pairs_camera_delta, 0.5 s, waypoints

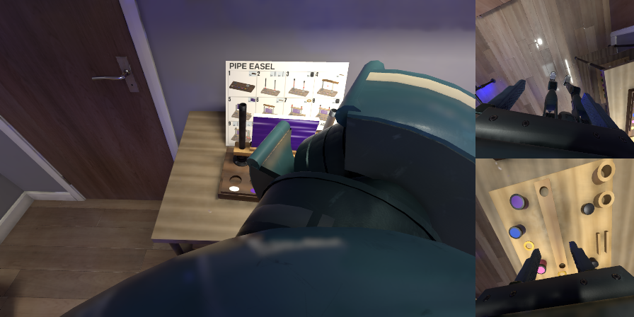R 575 -5 600, 0 67 74, 3 -74 67, 56. L -388 190 162, 0 67 75, 56 -62 55, 110. Base. Head -56 48. Camera 584, 0 -67 -74

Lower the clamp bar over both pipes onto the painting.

R: position x=+4 y=+40 z=+43 rotation rx=+0.1 ry=+0.2 rz=-0.2 | L: position x=+0 y=+0 z=+0 | base forward=+0 left=+0 turn_left=+0.0
